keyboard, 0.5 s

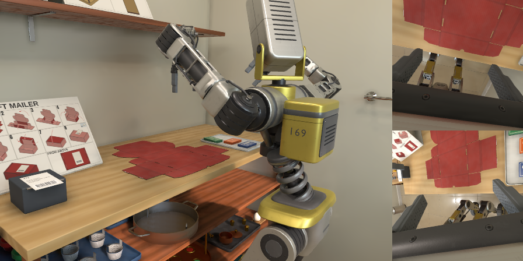R 258 51 1427, -65 75 -15, 44 52 73, 110. L -40 98 1219, 0 100 0, 63 0 77, 110. Base. Camera 1274, 1 21 98, 100 -3 0

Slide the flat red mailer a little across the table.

R> a57 r12 s21 k4 q8 j10
